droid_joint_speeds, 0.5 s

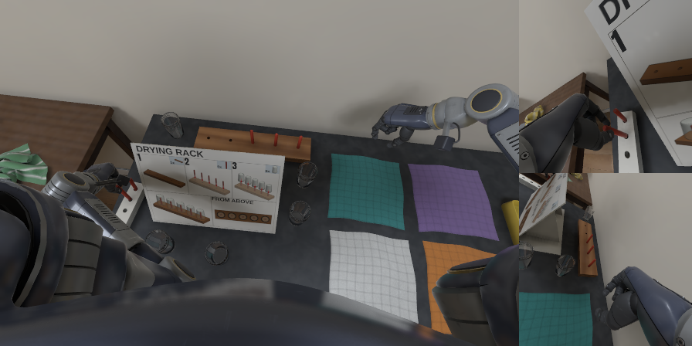R joints 72 69 -91 83 97 -60 -52, 494 -301 252, 0 -1 -100, 57 82 0, 14, tips 15 26 124, 15 68 126, 6 44 74, -10 40 66, -21 39 59. L joints 102 -1 -44 98 17 -68 -42, 326 473 123, -8 6 -99, -94 -34 6, 0, tips 15 -36 125, 16 -59 126, 7 -44 69, -10 -41 61, -22 -40 55. Torso joints 761. Base. Head 6 64. Camera 94 5 800, 43 4 -90, 10 -99 0

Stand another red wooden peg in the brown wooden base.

[0.00, 0.00, 0.00, 0.00, 0.00, 0.00, 0.00, 0.85, 0.000, 0.000, 0.000, 0.000, 0.000, 0.000, 0.000, 0.000, 0.000, 0.000, 0.000, 0.000, 0.000, 0.000, 0.000, -0.47, 0.23, 0.38, 0.38, 0.03, -0.50, 0.30, 1.00, 0.000, 0.000, 0.000, 0.000, 0.000, 0.000, 0.000, 0.000, 0.000, 0.000, 0.000, 0.000, 0.000, 0.000, 0.000, 0.000, 0.000, 0.000, 0.000, 0.00, 0.00]
